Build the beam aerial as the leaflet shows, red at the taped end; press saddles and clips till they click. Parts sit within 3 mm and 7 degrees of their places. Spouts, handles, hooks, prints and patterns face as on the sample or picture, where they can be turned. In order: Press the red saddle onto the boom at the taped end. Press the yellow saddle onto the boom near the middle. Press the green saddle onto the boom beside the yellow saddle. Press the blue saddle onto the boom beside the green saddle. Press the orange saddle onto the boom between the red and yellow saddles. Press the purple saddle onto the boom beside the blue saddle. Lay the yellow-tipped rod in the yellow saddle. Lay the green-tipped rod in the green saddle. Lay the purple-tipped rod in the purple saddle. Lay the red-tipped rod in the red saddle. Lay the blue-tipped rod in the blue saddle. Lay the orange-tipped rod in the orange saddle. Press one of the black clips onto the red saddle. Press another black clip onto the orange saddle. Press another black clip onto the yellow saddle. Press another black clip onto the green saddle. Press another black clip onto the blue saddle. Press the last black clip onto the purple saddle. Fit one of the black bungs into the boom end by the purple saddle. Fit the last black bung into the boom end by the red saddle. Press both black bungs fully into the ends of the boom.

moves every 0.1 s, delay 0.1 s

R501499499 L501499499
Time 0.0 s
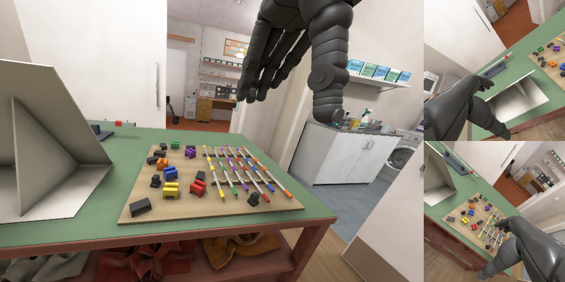C521 R515497288500600500472500596096t515488623i521606624m504606625r487607622l472604602e584496270 L413480283500600500528500404096t515512623i521394624m504394625r487393622l472396602e405496219 E483497

R501497498 L501497498
R501492497e500495499 L501492497e501494499
R501487496501500500500e501489498 L502486495501500500500e501489498
R501481495e501483497 L502480494e501483497
R502478496501500500500e501481497 L502477495501500501500e502480498
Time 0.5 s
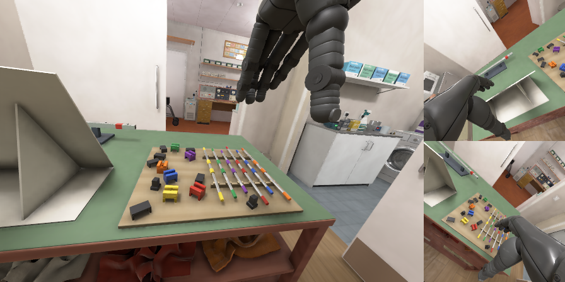C520 R515497289500600501472499596096t515488623i521606624m504606625r487607622l472604602e584496272 L413480284500600501528500404096t515512623i521394624m504394625r487393622l472396602e405496220 E483497

R501474498e500478497 L501474498e505477499
R501472499e498476496 L501471499e508474501
R500471499e499475495 L501471499e509474501
R501472499e500475495 L501472499e508474500
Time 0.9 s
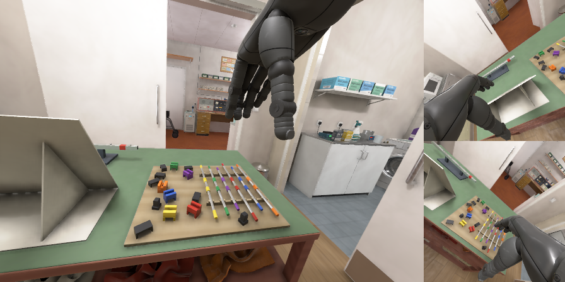C515 R512502299500600501471499596096t515488623i521606624m504606625r487607622l472604602e580503281 L409485293499600501529501404096t515512623i521394624m504394625r487393622l472396602e405502229 E483497

R501474499501500501500e501476495 L501474499e506475498
R501475499e502476495 L500475500501500500500e506475497
R501476499e501477494 L500475500e506476498
R501478500e501478494 L500477499e505478498
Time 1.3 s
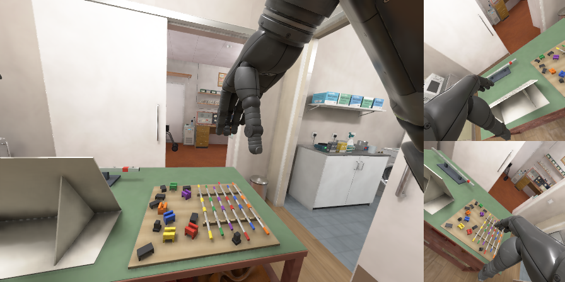C511 R509507308499600502470498595096t515488623i521606624m504606625r487607622l472604602e577508288 L406490302500600502529502404096t515512623i521394624m504394625r487393622l472396602e405507237 E483497

R500479500500500500500e500478495 L501478499e505478498
R500477500e500477494 L501478500e507477498
R500477499e499478494 L501478500500500500500e508477499
R501480500e500480495 L500480500e506479499
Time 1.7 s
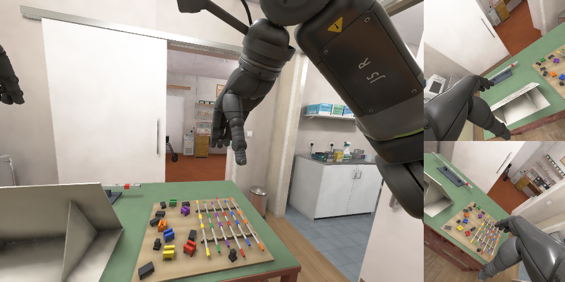C508 R506510316499600502470498595096t515488623i521606624m504606625r487607622l472604602e575511293 L404493309500600501530502405096t515512623i521394624m504394625r487393622l472396602e405510243 E483497

R501481500e501481496 L500480499e505480498
R500478500500500500500e500479495 L501478500500500500500e508477498
R500478499e499478495 L501478500e508477499
R500479499e500479496 L501479500e507478499
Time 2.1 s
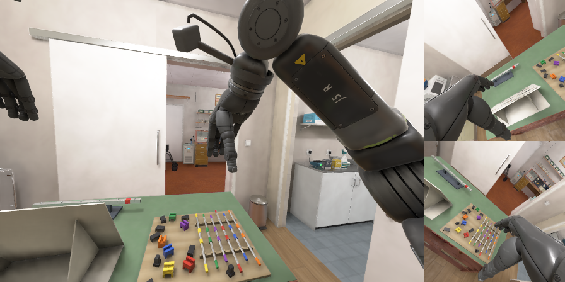C505 R504513323500600501470499595096t515488623i521606624m504606625r487607622l472604602e573514298 L401496316500600501530501405096t515512623i521394624m504394625r487393622l472396602e406512248 E483497

R501479500500500500500e500479496 L500479500e507478499
R500478500e499479496 L500478500e509476499
R500479500e499479496 L500479500e508477499
R500480500e499480497 L500480500500500500500e508478499
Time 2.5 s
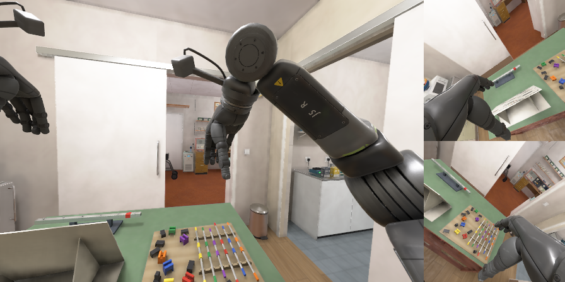C503 R502516329500600501470499595096t515488623i521606624m504606625r487607622l472604602e571516302 L399498322500600501530501405096t515512623i521394624m504394625r487393622l472396602e407513253 E483497

R500480500500500500500e499480497 L500480500e507479500
R500479500e499479497 L501479500e508477500
R501479500e499480497 L500480500e507478500
R501479500e499480497 L500480500e508478500
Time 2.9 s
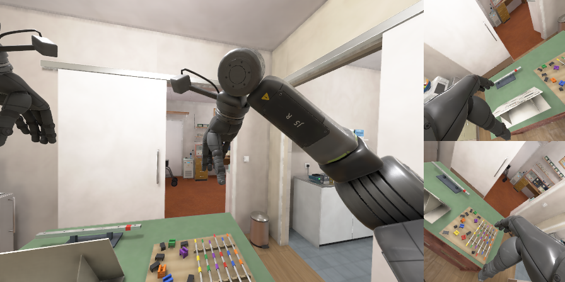C501 R500517333500600501470499595096t515488623i521606624m504606625r487607622l472604602e570517305 L398500326500600501530501405096t515512623i521394624m504394625r487393622l472396602e409513257 E483497

R500481500500500500500e499481498 L501480500500500500500e507479500
R500482500e500481499 L500482500e505480501
R500484500e501483500 L500484500e500484502
R501487500500500500500e501486501 L500488500e498489503
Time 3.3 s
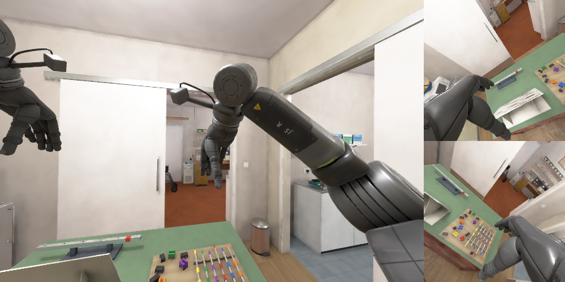C499 R499519337500600501470499595096t515488623i521606624m504606625r487607622l472604602e568518308 L396502330500600500530500405096t515512623i521394624m504394625r487393622l472396602e410515261 E483497

R501493500e500492501 L500493500500500500500e498495504
hold
hold
R500498498500500500500
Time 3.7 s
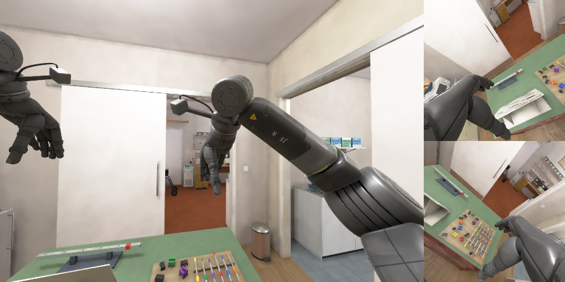C499 R498522339500600500470500595096t515488623i521606624m504606625r487607622l472604602e568521309 L396505332500600500530500405096t515512623i521394624m504394625r487393622l472396602e409518263 E483497

hold
hold
hold
R501499499 B500497501
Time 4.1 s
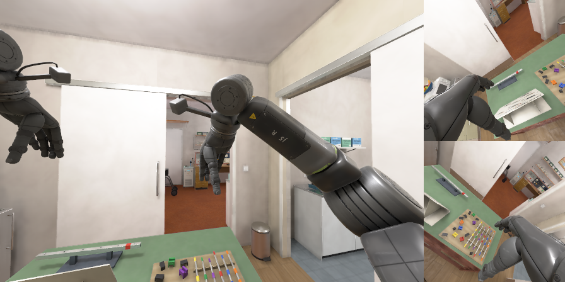C499 R498521339500600500470500595096t515488623i521606624m504606625r487607622l472604602e568521309 L396504332500600500530500405096t515512623i521394624m504394625r487393622l472396602e409518263 E483497

B501491502
B502483504
B503475506
R506499501 B504467508
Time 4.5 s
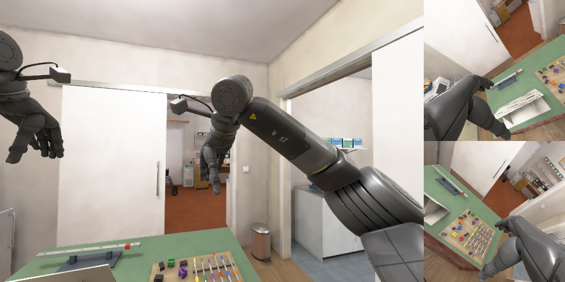C499 R499521339501600500470500595096t515488623i521606624m504606625r487607622l472604602e570521310 L396505332501600500530500405096t515512623i521394624m504394625r487393622l472396602e411518264 E483497

B505461509
B506456511
B506451512
B507446513
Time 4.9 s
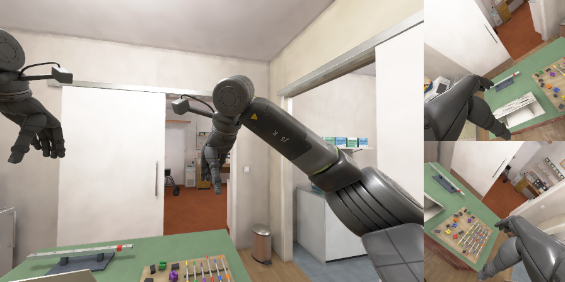C499 R499521339500600500470500595096t515488623i521606624m504606625r487607622l472604602e570521311 L396504332500600500530500405096t515512623i521394624m504394625r487393622l472396602e411518264 E483497

B507442514
B508438515
B508435516
B508433516
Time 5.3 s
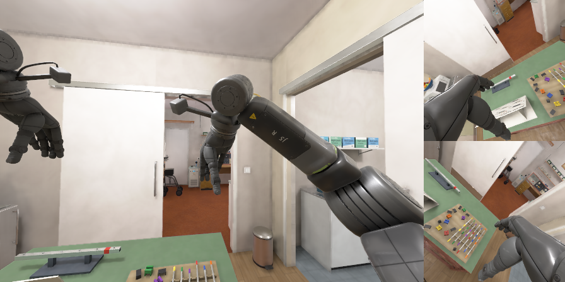C499 R499521339500600500470500595096t515488623i521606624m504606625r487607622l472604602e569521310 L396504332500600500530500405096t515512623i521394624m504394625r487393622l472396602e409518264 E483497

B508433516
B508434516
B509434516
B508436516
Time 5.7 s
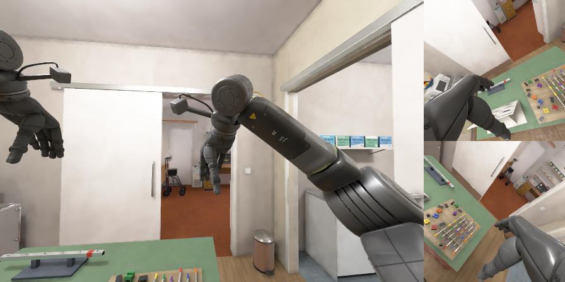C499 R498521339500600500470500595096t515488623i521606624m504606625r487607622l472604602e570521311 L396504332500600500530500405096t515512623i521394624m504394625r487393622l472396602e411518264 E483497

B508438515
B507442514
B507446513
B506451512
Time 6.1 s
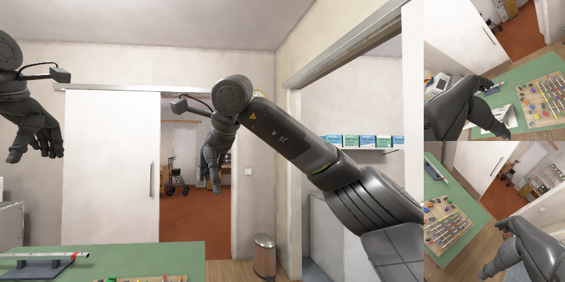C499 R498521339500600500470500595096t515488623i521606624m504606625r487607622l472604602e567521309 L396504332500600500530500405096t515512623i521394624m504394625r487393622l472396602e408518263 E483497

B506456511
B505462509
B504470507
B503477506
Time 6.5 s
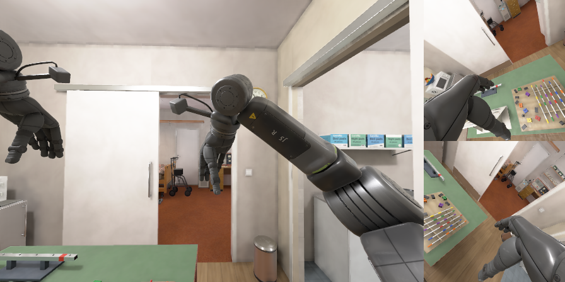C499 R498521339500600500470500595096t515488623i521606624m504606625r487607622l472604602e568521310 L396504332500600500530500405096t515512623i521394624m504394625r487393622l472396602e409518263 E483497

B502484504
B501491502
B500496502
B500496507
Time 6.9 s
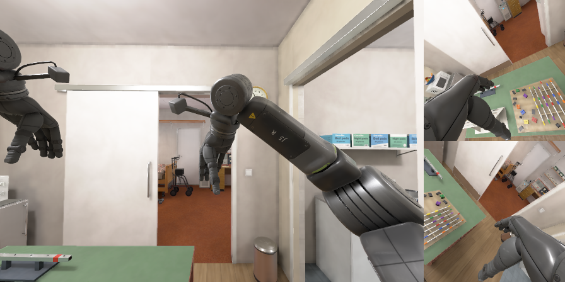C499 R498521339500600500470500595096t515488623i521606624m504606625r487607622l472604602e567521309 L395504332500600500530500405096t515512623i521394624m504394625r487393622l472396602e408518263 E483497

B500491516
B500484525
B500478532
B501473540
